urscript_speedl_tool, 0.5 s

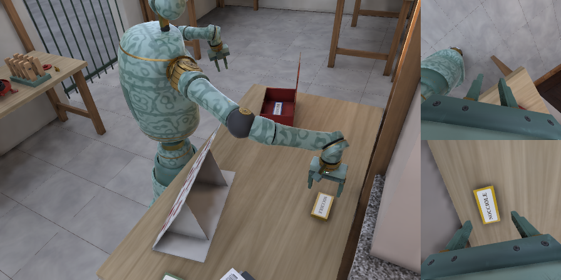R 309 886 738, 0 100 0, -88 0 48, 86. L -19 836 1605, 16 99 6, 97 -17 18, 34. Base. Camera 978, -7 64 76, 99 10 0

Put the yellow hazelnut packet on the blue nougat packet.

speedl(in_tool([0.006, -0.010, 0.001, -0.01, 0.01, 0.02]), a=5) # right
rq_move(55) # right
speedl(in_tool([0.000, 0.000, 0.000, 0.00, 0.00, 0.00]), a=5) # left
rq_move(176) # left
set_base([0.000, 0.000, 0.000])
